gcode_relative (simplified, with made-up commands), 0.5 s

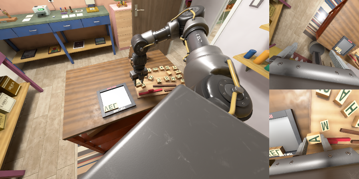R 420 -393 952, 0 0 -100, -30 -96 0, 42. L 583 237 1315, 1 0 -100, 0 -100 0, 110. Base. Head -43 53. Camera 88 -52 1492, 45 -41 -79, -68 -73 -1

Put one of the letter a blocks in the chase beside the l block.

T1 G91 G1 X-3.8 Y72.6 Z-1.1 A0.2 B0.1 C34.9 S34.6
